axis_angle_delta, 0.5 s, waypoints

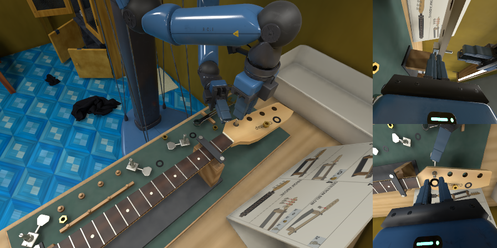R 535 -89 210, 0 0 -100, 0 100 0, 22. L 486 -76 124, 85 -52 -1, 1 0 100, 4. Base. Camera 697 -456 605, -44 44 -78, 66 75 6

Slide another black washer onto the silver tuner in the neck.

right position: -0.3 0.0 -1.0; rotation: 0.29 -0.95 0.12 0.2; gripper: 0.0
left position: 0.0 0.0 0.0; gripper: 0.0
base: 0.0 0.0 0.0
